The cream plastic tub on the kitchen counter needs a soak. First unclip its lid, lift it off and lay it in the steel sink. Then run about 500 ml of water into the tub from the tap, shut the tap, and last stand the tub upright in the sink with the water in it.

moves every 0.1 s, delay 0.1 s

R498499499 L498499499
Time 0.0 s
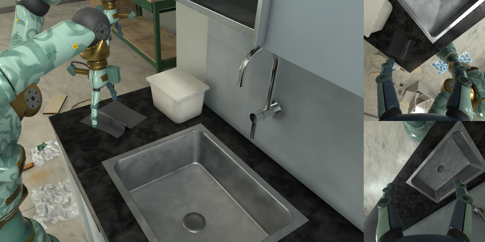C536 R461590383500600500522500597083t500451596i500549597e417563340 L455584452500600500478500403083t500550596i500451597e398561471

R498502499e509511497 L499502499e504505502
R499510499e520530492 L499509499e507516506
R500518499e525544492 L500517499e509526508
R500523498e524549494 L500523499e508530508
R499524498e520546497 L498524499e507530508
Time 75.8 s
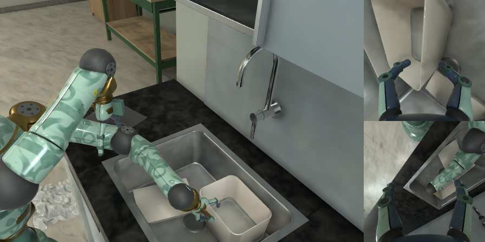C536 R461609383500600500522500597083t500450596i500549597e430595337 L524696396552579532433562459040t500526596i500475596e457652427

L501514502
L500508501
L499503500
hold
hold
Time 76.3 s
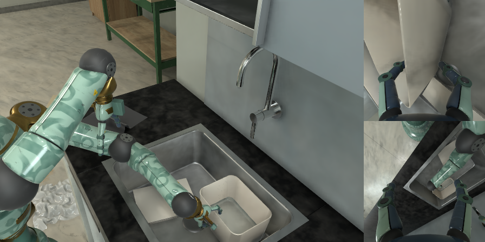C536 R461609383500600500522500597083t500450596i500549597e430595337 L525702397553579532433562459040t500526596i500475596e456654425

hold
hold
L499499501
hold
L499499501
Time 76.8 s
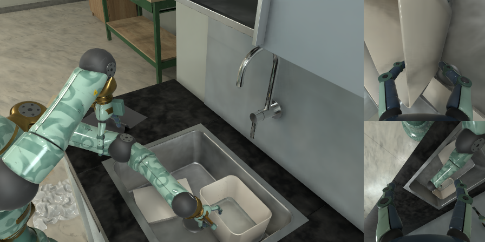C536 R461609383500600500522500597083t500450596i500549597e430595337 L525702397553579532433562459040t500526596i500475596e456654425

hold
hold
Lt500495500i500505500
hold
Lt500495500i500505500
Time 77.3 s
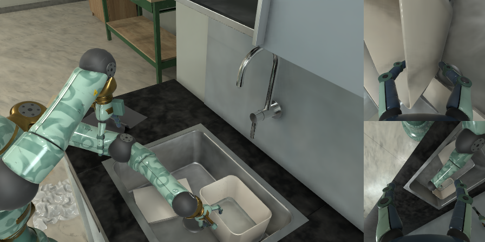C536 R461609383500600500522500597083t500450596i500549597e430595337 L526702397553579532433562459036t500524596i500477597e456654425

Lt500495500i500505500
Lt500495500i500505500
Lt500495500i500505500
Lt500496500i500504500
Lt500496500i500505500
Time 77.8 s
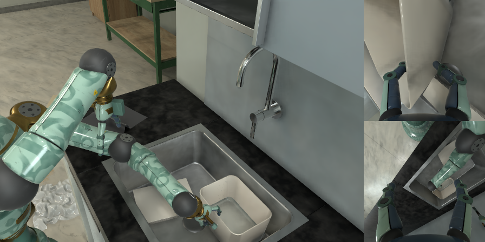C536 R461609383500600500522500597083t500450596i500549597e430595337 L526702397553579532433562459021t500516596i500484597e456654425

Lt500496500i500504500
Lt500496500i500504500
Lt500496500i500505500
Lt500496500
Lt500496500i500505500
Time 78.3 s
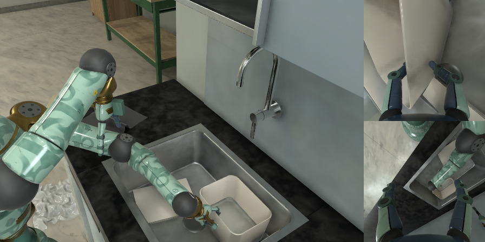C536 R461609383500600500522500597083t500450596i500549597e430595337 L526702397553579532433562459009t500510596i500490597e456654425

Lt500496500i500505500
Lt500496500i500505500
Lt500495500i500499500
Lt500495498i500508496
Lt500485491i500524485
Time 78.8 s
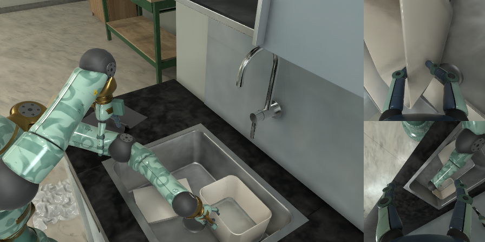C536 R461609383500600500522500597083t500450596i500549597e430595337 L526702397552579532433561459003t500506597i500492597e456654425

Lt500477482i500534471
Lt500476480i500534467
Li500534467
hold
Lt500478482
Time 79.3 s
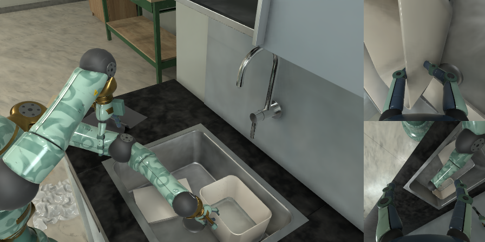C536 R461609383500600500522500597083t500450596i500549597e430595337 L526702398552579532433561459000t500503595i500495596e456654425

hold
hold
L498495500
L498490499
L498483499
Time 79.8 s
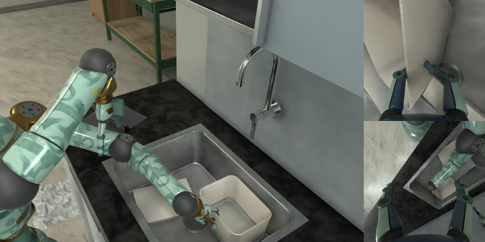C536 R461609383500600500522500597083t500450596i500549597e430595337 L526701398552579532432561459000t500504595i500495596e456653425

L498479499
L496480496t500475481i500532469
L494483490
L492489484
L491494480e501497483
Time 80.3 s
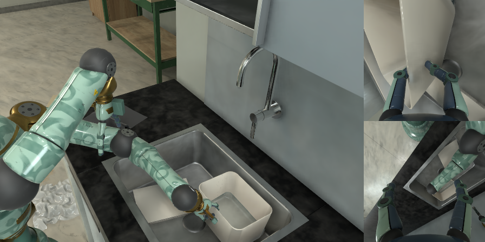C536 R461609383500600500522500597083t500450596i500549597e430595337 L524693395552580532432560458000t500505595i500496596e457650425

L491498479e499498482
L491500481501499498500e498500481
L493504487e498503484
L495507493502500498500e497505488
L497510497e497506490
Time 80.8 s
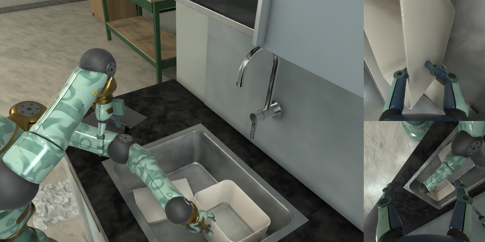C536 R461609383500600500522500597083t500450596i500549597e430595337 L521695386552579532433561458000t500505595i500496596e457651418

L498511499501500498500e497506491
L498510500e497506492
L497507500e498505493
L497504500e499503494
L498502500
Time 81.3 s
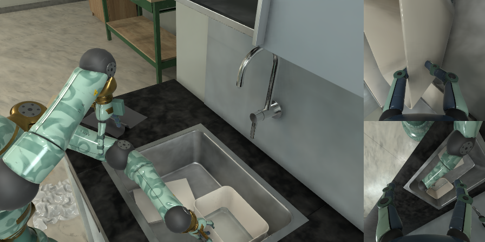C536 R461609383500600500522500597083t500450596i500549597e430595337 L521701385552579533433562458000t500505595i500496596e455653416

hold
L498499500
hold
hold
L498500500500500500500t500487492i500520487
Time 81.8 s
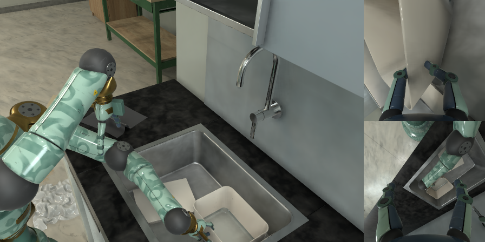C536 R461609383500600500522500597083t500450596i500549597e430595337 L521702385553578533434562459000t500505595i500496596e455654416

Lt500501500i500501500
L498500501500500500500t500503500i500498500
Lt500504500i500497500
Lt500511501i500489500
L499499500t500521501i500479499
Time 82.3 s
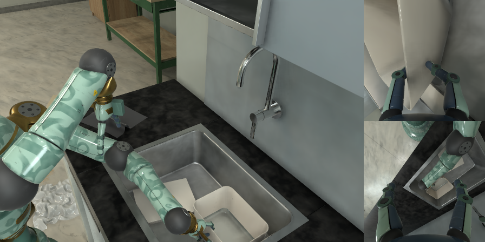C536 R461609383500600500522500597083t500450596i500549597e430595337 L521702385552579533433562458005t500508595i500492597e455654416

Lt500516501i500483500
L498498500
Li500497500
hold
hold
